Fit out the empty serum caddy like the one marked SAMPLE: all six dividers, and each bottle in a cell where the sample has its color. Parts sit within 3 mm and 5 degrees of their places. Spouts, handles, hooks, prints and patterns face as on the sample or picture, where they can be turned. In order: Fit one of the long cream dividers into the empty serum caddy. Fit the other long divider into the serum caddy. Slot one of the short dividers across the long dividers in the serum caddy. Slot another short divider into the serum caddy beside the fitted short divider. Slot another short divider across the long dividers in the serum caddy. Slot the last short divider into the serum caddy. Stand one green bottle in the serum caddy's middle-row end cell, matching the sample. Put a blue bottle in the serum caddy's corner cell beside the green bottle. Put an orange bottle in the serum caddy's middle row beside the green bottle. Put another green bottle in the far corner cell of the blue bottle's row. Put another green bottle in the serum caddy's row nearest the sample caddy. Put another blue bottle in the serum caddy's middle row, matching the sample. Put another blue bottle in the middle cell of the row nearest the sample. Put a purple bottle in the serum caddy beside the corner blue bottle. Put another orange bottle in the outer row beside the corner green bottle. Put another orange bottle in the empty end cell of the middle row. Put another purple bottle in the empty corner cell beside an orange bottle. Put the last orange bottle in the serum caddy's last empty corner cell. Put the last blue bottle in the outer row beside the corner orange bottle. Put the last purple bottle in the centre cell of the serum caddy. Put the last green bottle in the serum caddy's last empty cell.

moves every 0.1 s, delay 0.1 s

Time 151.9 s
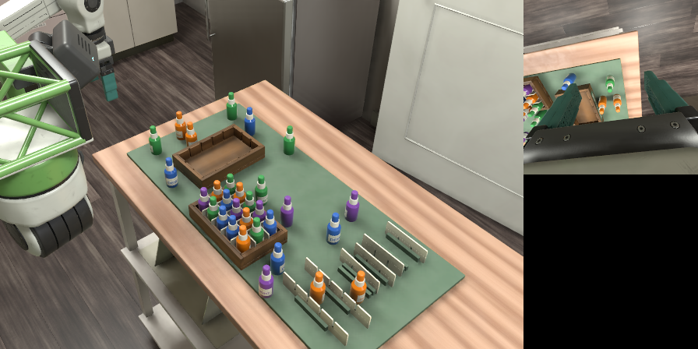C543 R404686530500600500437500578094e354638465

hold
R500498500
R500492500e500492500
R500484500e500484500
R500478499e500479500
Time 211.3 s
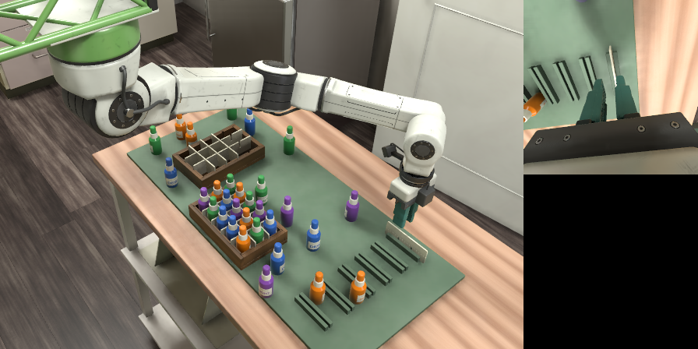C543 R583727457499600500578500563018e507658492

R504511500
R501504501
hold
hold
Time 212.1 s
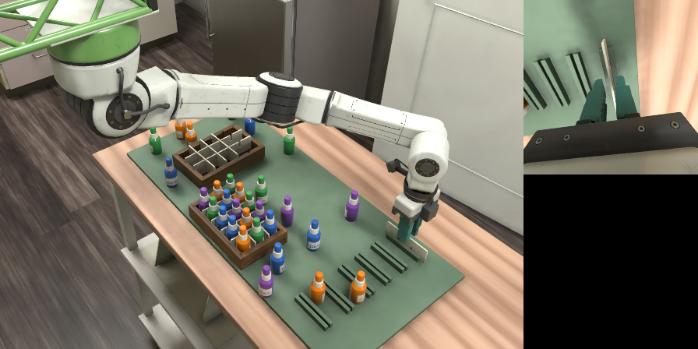C543 R585736456500600500578500563018e509662486

R500510500
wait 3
R500499500500500500482
hold
hold
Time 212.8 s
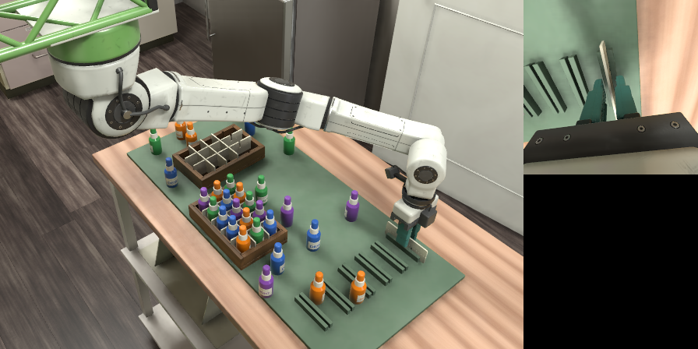C543 R585739456500600500578500563018e509664485

hold
hold
hold
R499500500
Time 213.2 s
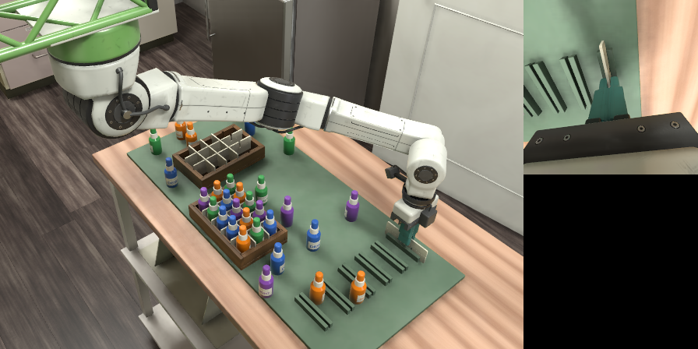C543 R585739456500600500578500563003e509664485

hold
hold
hold
R500491500
R500481500
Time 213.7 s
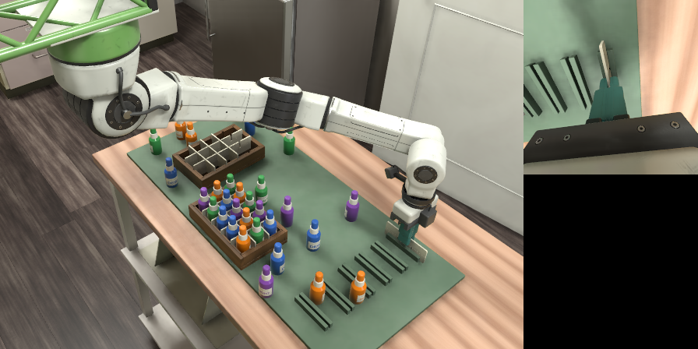C543 R585739456500600500578500563002e509664485

R500466500e502483509
R498456501e501478513
R490454508e495479520
R480461517
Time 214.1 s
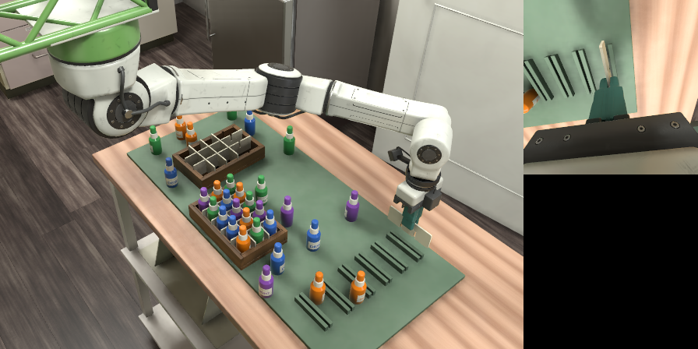C543 R584724457501600500578499563002e509658489

R467471529
R456481537
R450490542499499501500e452501542
R449497543e449501538
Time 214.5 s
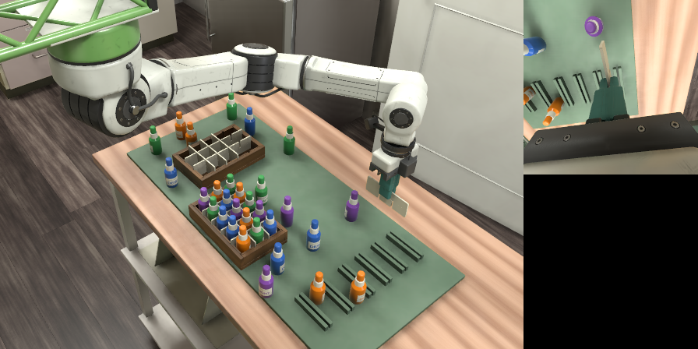C543 R569713470501600500578499563002e497655504

R449500543e446504533
R448500543e443504529
R448500543500499501500e442502525
R448500544e441500521
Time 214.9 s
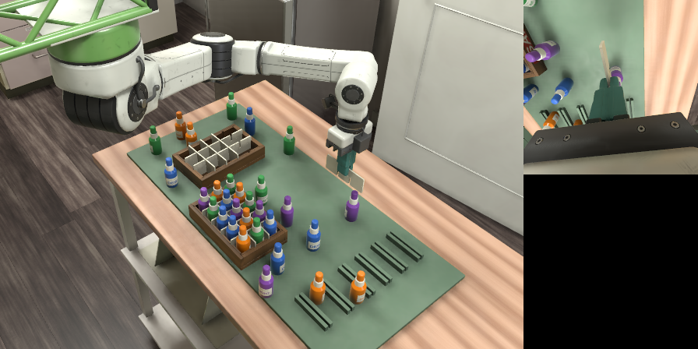C543 R547712488500600500577500564002e474656518

R449500543e441500516
R449500543500499500500e440498512
R449500543e439496508
R449500543
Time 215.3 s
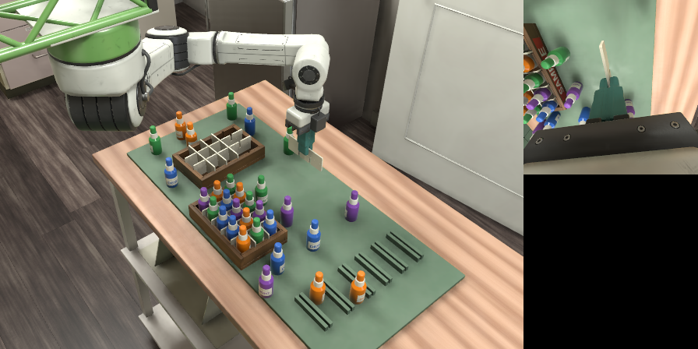C543 R525713506500600500576500565002e448656525

R449500543
R450500543
R450500543e449493494
R450503542501499500500e453494491
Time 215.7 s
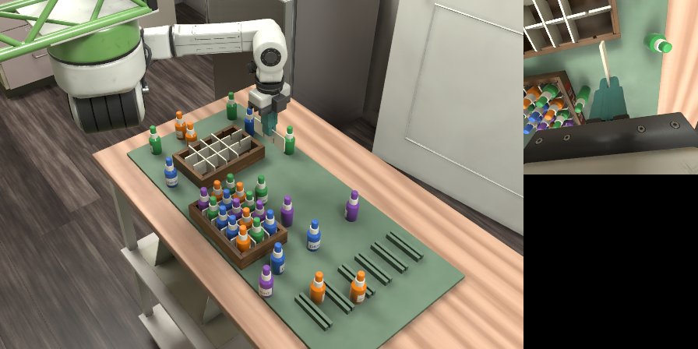C543 R503713524500600500576500565002e423654525

R454512539e460499489
R460519533
R474521522500500501500
R488518511
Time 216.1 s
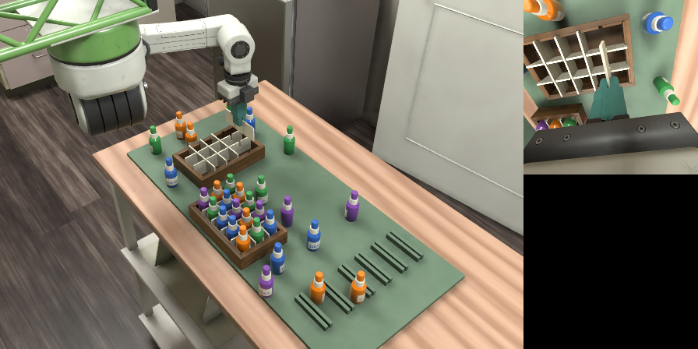C543 R485718540500600500575500566002e406654520

R497511503
R499503500
hold
hold
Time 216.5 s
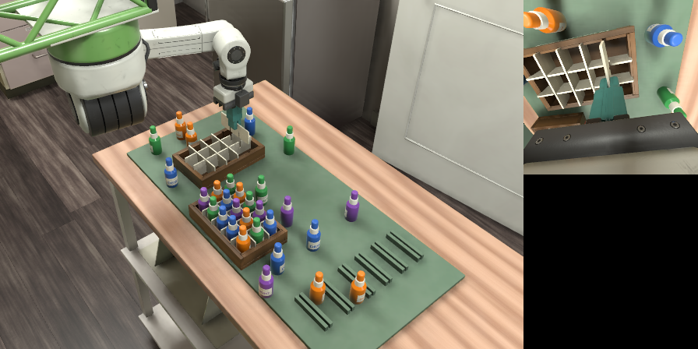C543 R483722541500600500576500566002e404656519

R500504500
R500508500
R500509500
R500509499
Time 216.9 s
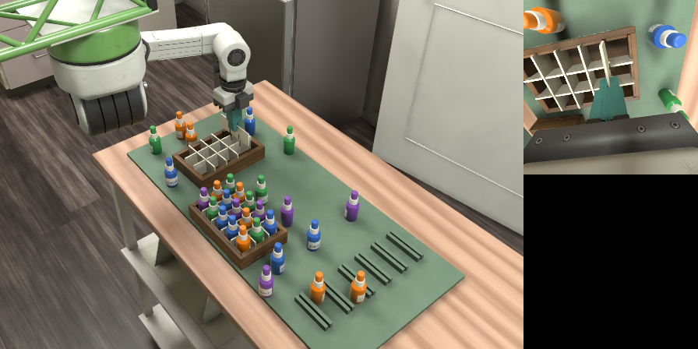C543 R483724541500600500576500566002e404657519

R500509499
R500509500
R500511500
R500513500
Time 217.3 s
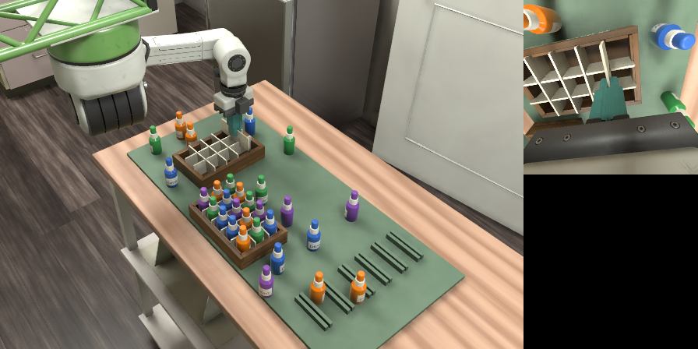C543 R483728541500600500576500565002e405659518

R500515500
R500516500
R500514500
R500510500
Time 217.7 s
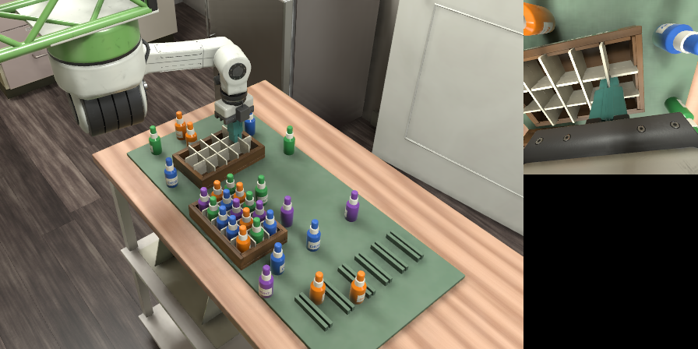C543 R483734541500600500576500566002e405662517

R500506500
hold
hold
R500501500500500500516
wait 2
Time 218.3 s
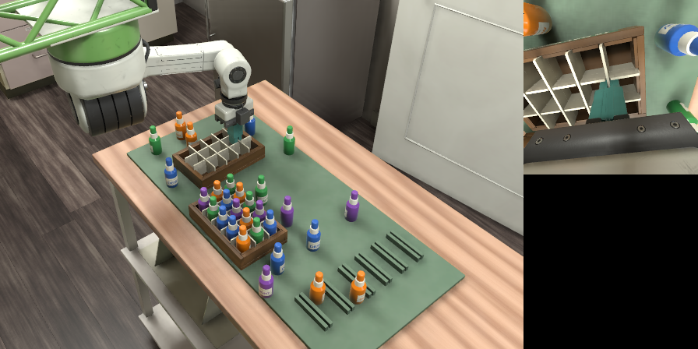C543 R483736541500600500576500566002e406664517

hold
hold
hold
hold
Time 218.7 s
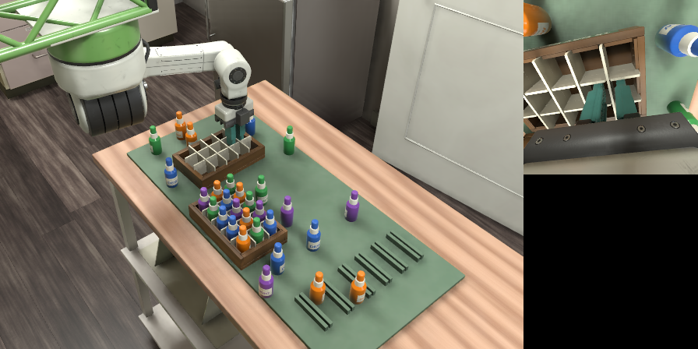C543 R483736541500600500576500566018e406664517

hold
R500490500500500500508
R502479500e498487505
R511465500e505480510
R523456500500501500500e517478514
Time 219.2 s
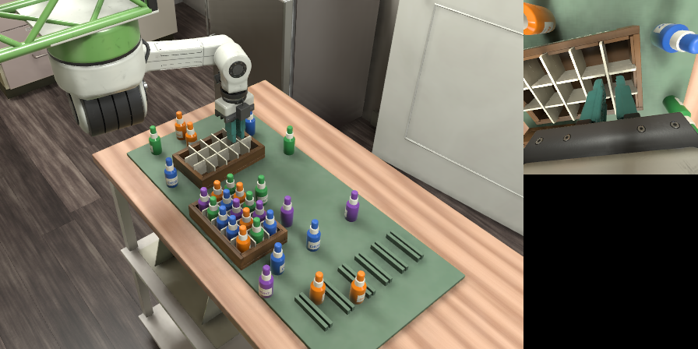C543 R484731541500600500575500566022e405661518

R543462501e537481518
R558476502500502500500e554487518
R565490502500503500500e562495513
R561500502500502500500e560498507
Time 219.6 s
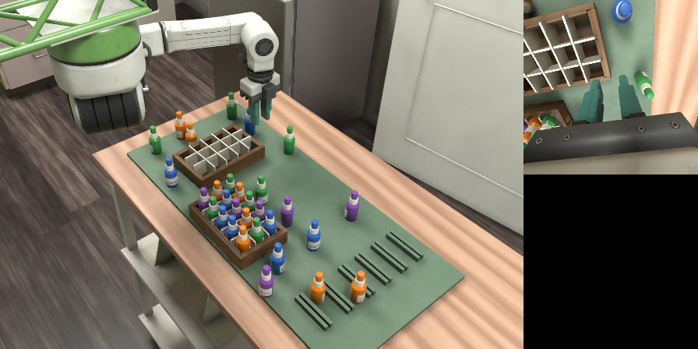C543 R504717542500600500577500564026e420654525

R544508501500502500500
R525512501
R510509501
hold
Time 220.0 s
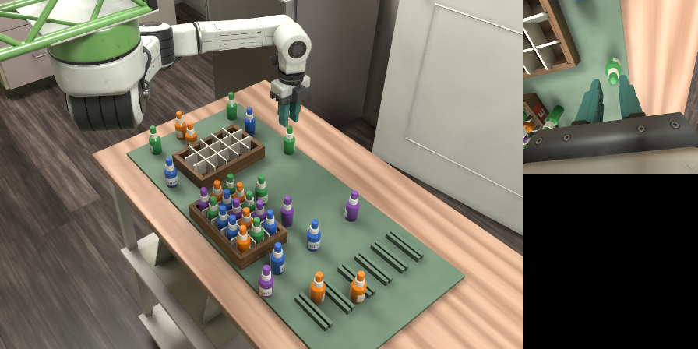C543 R520720543499600500579501562026e439654526

hold
hold
R500509500
R500518500
R500523500
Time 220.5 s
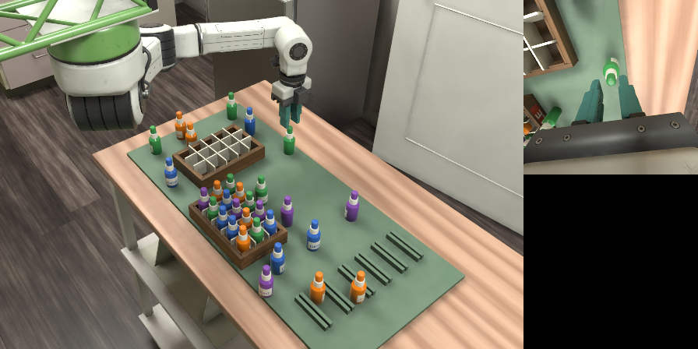C543 R520722543500600500579500562026e440655526

R499522500
R500514500
R500504500
hold
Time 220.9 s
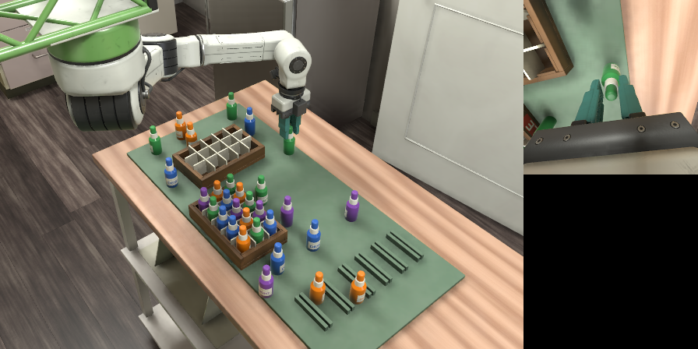C543 R520730543500600500579500562026e441660524

hold
hold
R500500500500500500474
hold
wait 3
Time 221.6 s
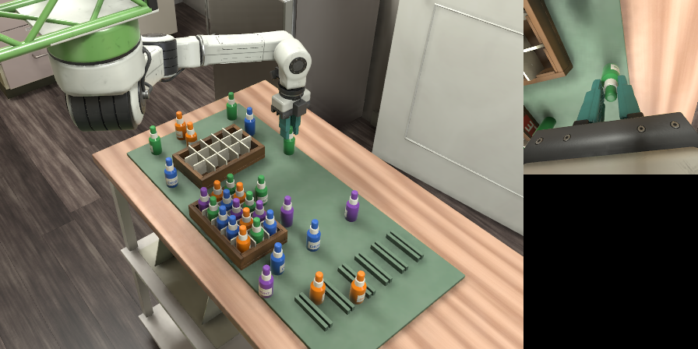C543 R520730543500600500579500562020e441660524

hold
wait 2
R500492500500499500500
R499483500500497500500
R496472500500490500500e493486505
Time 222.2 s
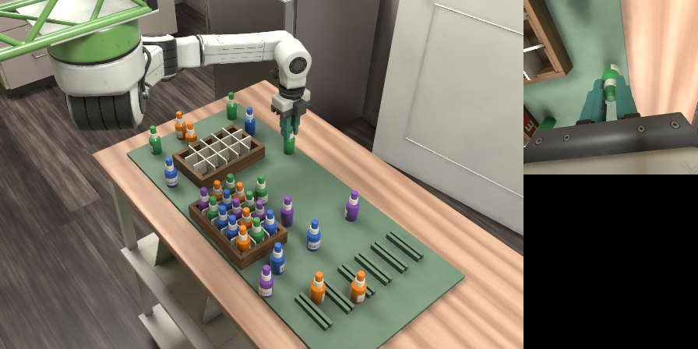C543 R520729543500600500578500562019e441659524

R491466500500481500500e489483506
R484465501500471500500
R478470501500463500500
R472477501500460500500
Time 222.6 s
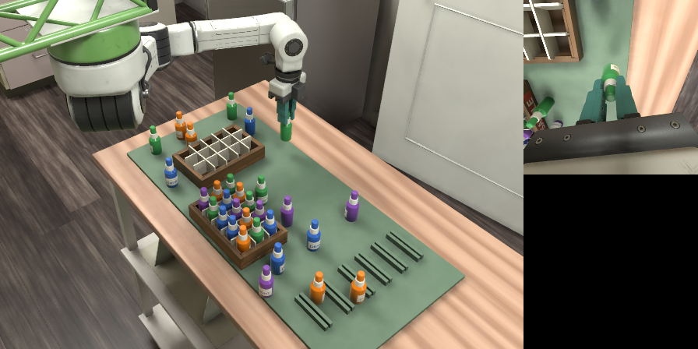C543 R516716543500600500559500581019e435654526

R467483501500459500500e469500497
R464491501499459500500e466502495
R462497502499460500500
R462502502500461500500
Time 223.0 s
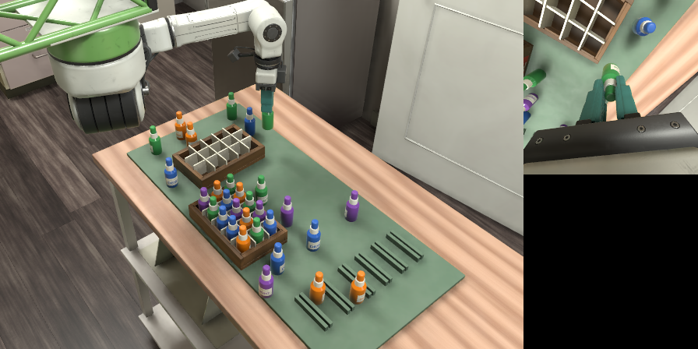C543 R503709544500600500503500600019e422653525

R464505501500464501500
R473509501500473501500
R483510501500483500500
R492507500500492500500
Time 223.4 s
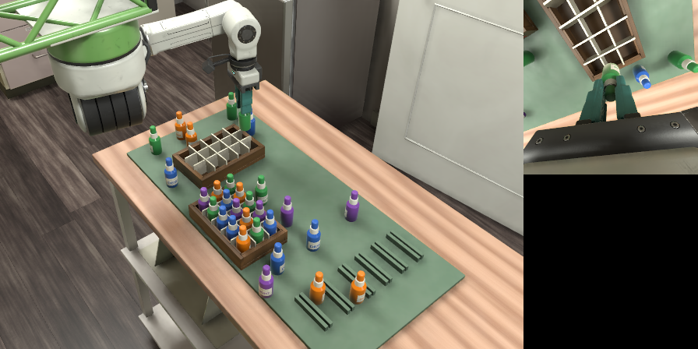C543 R489711544500600500455500589019e410659520

hold
hold
R500499500
R500500500
R500504499
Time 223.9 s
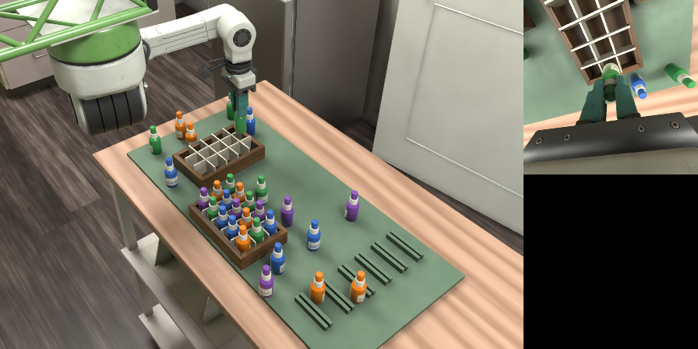C543 R486713544500600500448500586019e408660519

R500509498e500502499
R500513499e500502499
R500515500e501506498
R500521500e501511496
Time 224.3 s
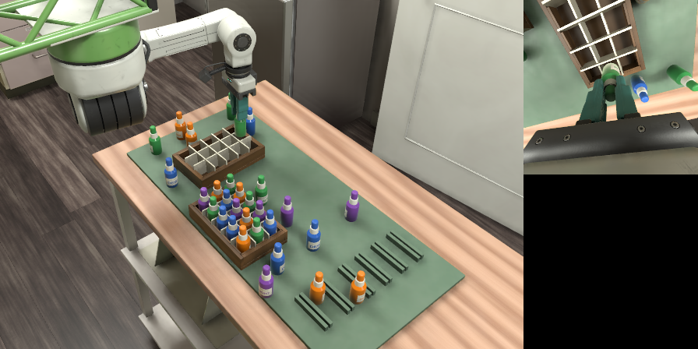C543 R486716544500600500449500586019e408661519

R500525499
R500520499
R500513500
R500506500
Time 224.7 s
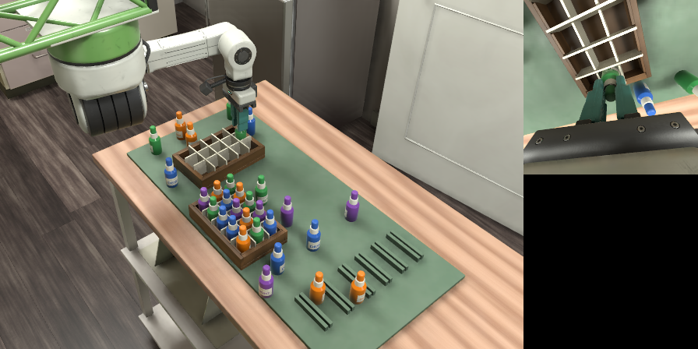C543 R486725544500600500449500586019e408666517

R500502500
hold
hold
R500500500500500500510
R500500500500500500508
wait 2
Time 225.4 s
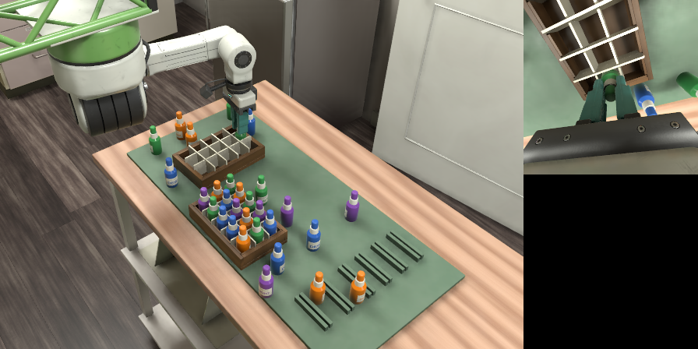C543 R486727544500600500449500586019e408667516

hold
hold
hold
hold
R500492500
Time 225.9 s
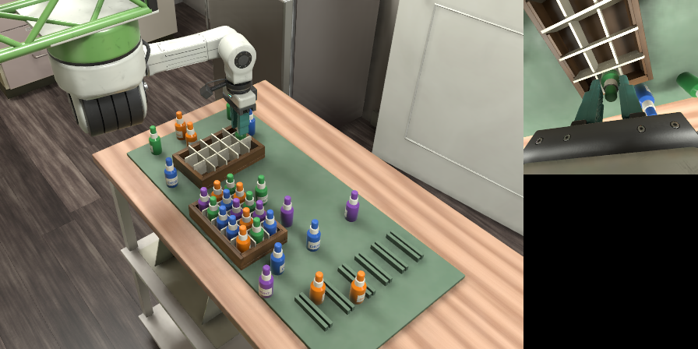C543 R486727544500600500449500586027e408667516

R500484500
R501476501
R501473504
R505476517500503500500
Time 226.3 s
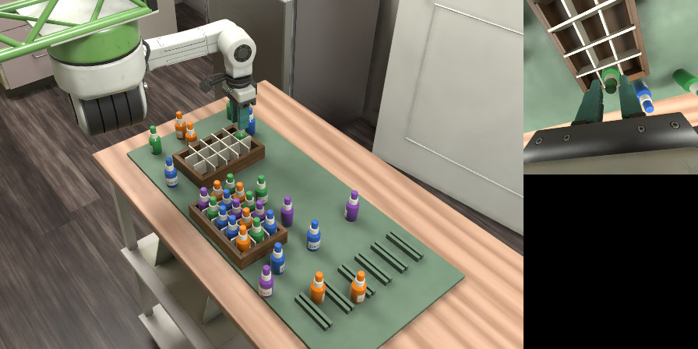C543 R487721544500600500449500586027e408664517

R509485532500506500500e518481513
R512498541500508500500
R512508542500508500500
R508514530500507500500
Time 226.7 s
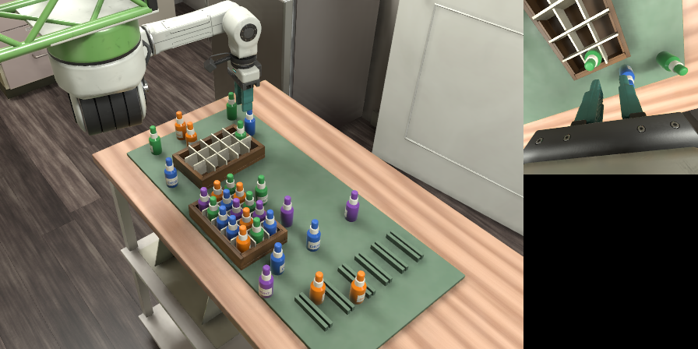C543 R490715556500600500455500589027e414658522

R504514516501505500500
R501509505501503500500
hold
R500501500
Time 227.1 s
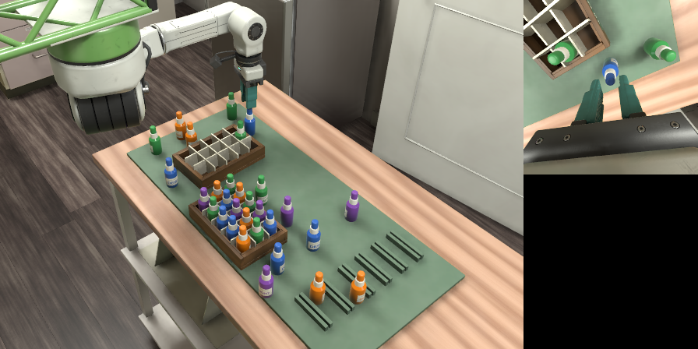C543 R492720564500600500462500593027e421658523

hold
R500502499
R500509499
R500518499
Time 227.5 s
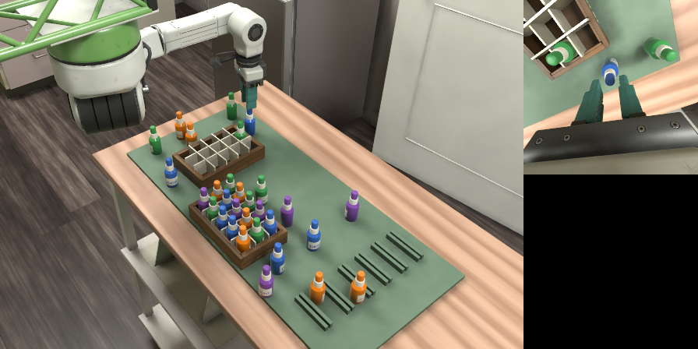C543 R492721564500600500462500593027e421658523

R500522499
R500521499
R500513499
hold
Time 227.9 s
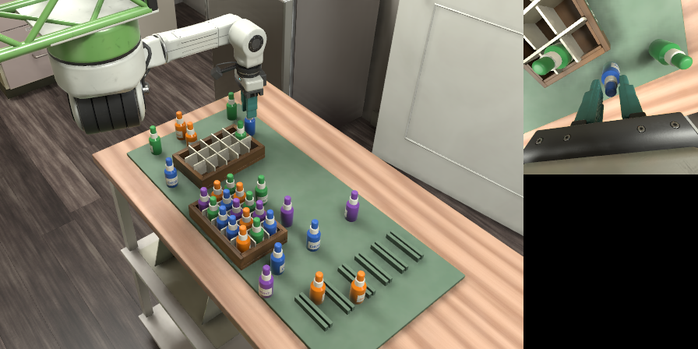C543 R492729564500600500462500593027e422663522

hold
R500500500
R500500500500500500473
hold
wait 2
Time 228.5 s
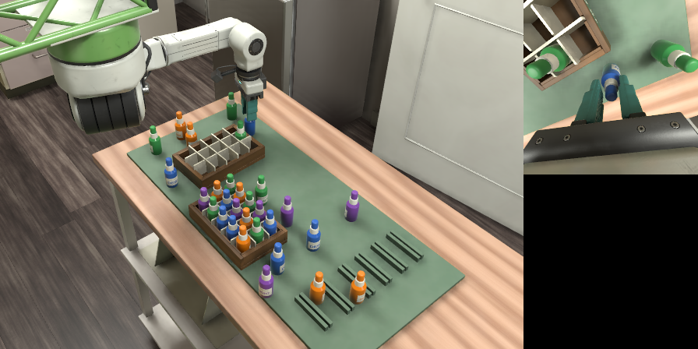C543 R492730564500600500462500593027e422663521

hold
hold
hold
hold
R500491500e498494502
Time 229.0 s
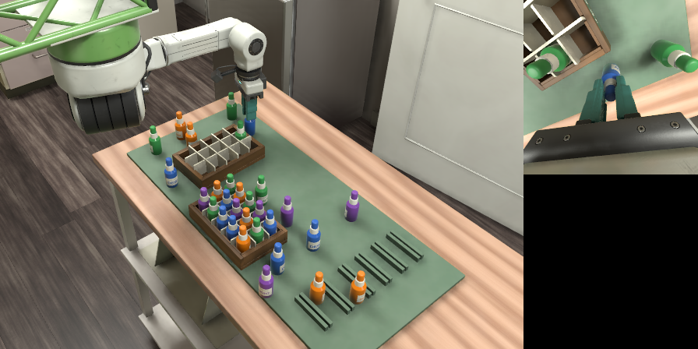C543 R492730564500600500462500593019e422663521

R499479500500499500500e496487504
R498461498500497500500e492482505
R496447495500495500500e489477506
R491442490500493500500e485475505
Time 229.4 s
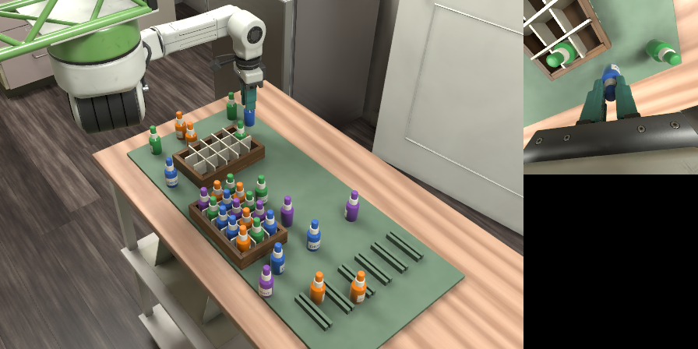C543 R492719563500600500460500591019e420659523

R486447485499492500500e481478502
R481467480499492500500e475490496
R478488476499492500500e474501492
R481502479500494500500
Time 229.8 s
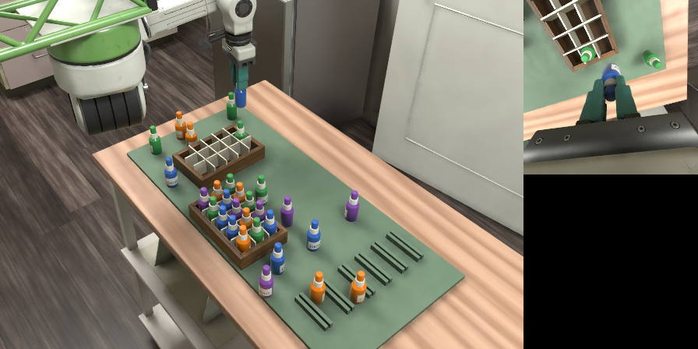C543 R485701556500600500449500586019e412651523

R486507485500496500500
R493507492
R498503497499499501500
hold
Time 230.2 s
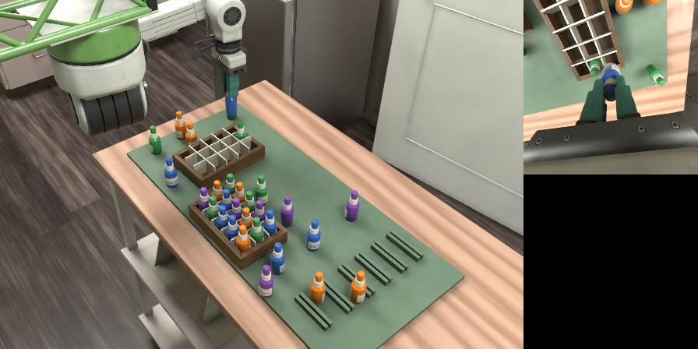C543 R480703551500600500445500583019e404654520

R500499500500500500500
R499501500
R500507500
R500516500
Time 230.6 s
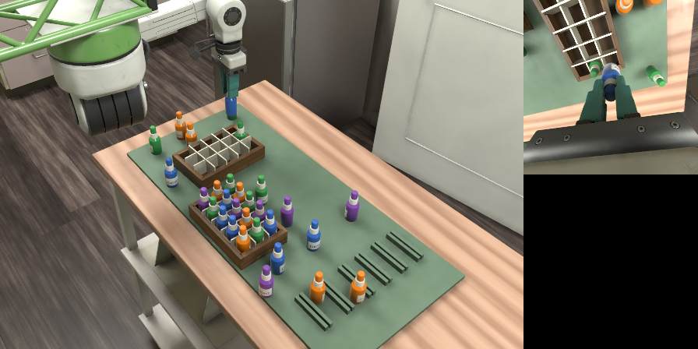C543 R480704551500600500445500583019e404654520

R500524500
R500529500
R500526500
R500520500
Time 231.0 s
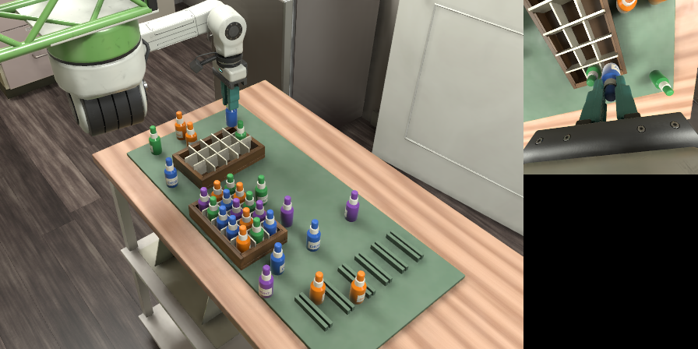C543 R480714551500600500445500583019e405659518

R500522500e501508497
R500527500e501510496
R500523500
R500515499
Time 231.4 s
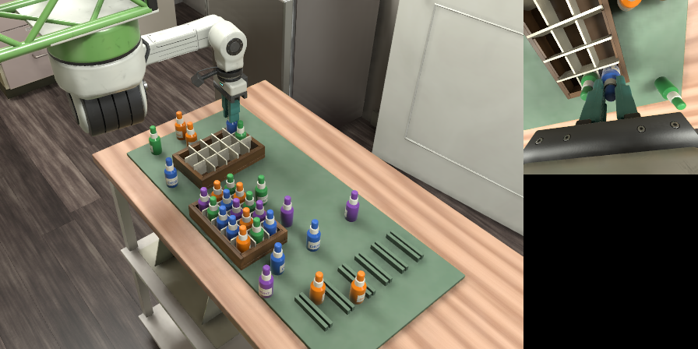C543 R480724551500600500445500583019e405663517

R500507499
hold
R500500500
hold
R500500500500500500510
R500500500500500500508
hold
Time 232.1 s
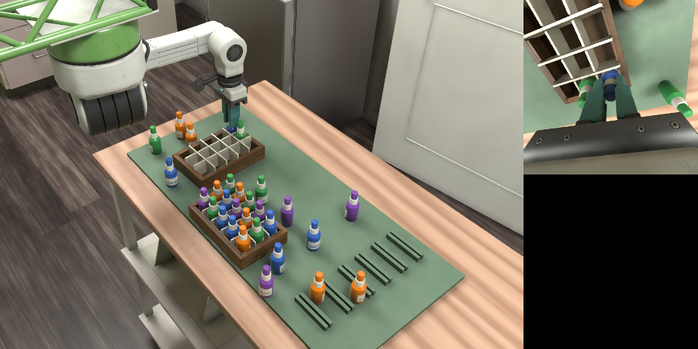C543 R480727551500600500445500583018e406666516

hold
hold
hold
hold
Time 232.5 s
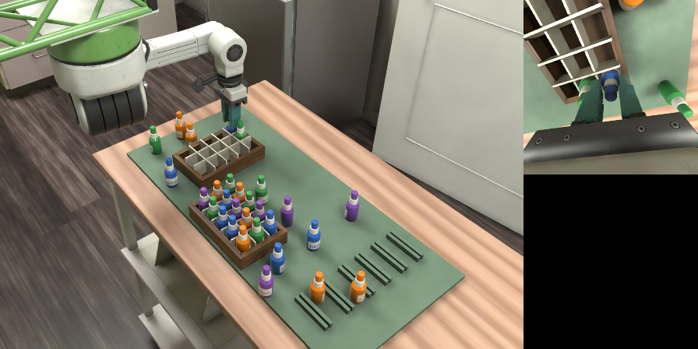C543 R480727551500600500445500583026e406666516

hold
R500492500
R500483500
R498475500500501500500
R494473501500503500500
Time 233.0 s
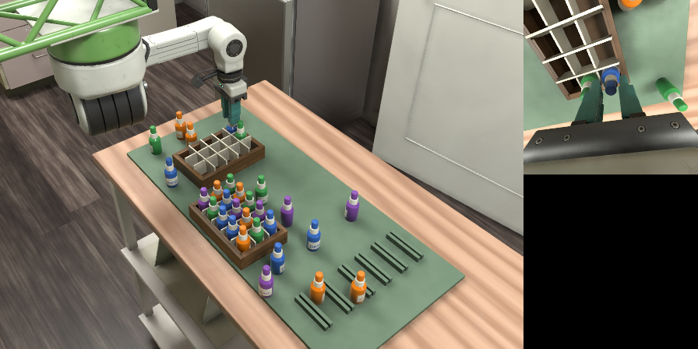C543 R480723551500600500445500583026e405664516

R478477504500510500500
R462485508500517500500e470485492
R447493511500523500500e462486486
R441498512500526500500e460489481
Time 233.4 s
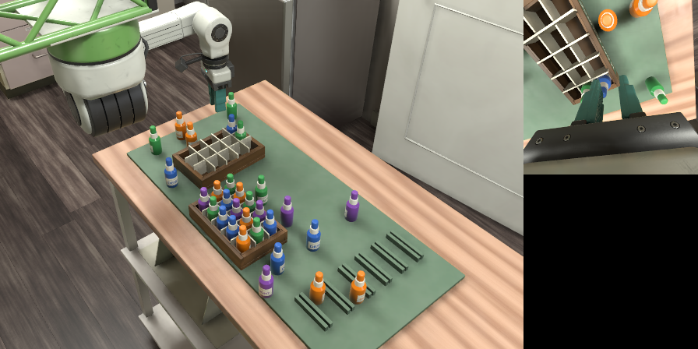C543 R469714553500600500461500592026e398659515

R442505512500526500500e463493479
R449511511500525500500
R465514507500521500500
R482513503500515500500
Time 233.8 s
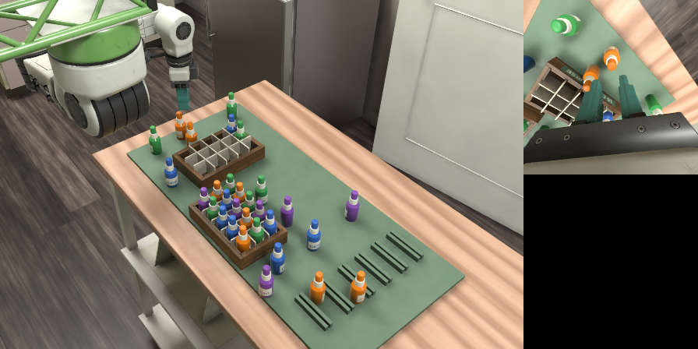C543 R446717558500600500497500600026e383655507

R494509501
hold
R500500500
hold
R500501500
R500509500500501500500
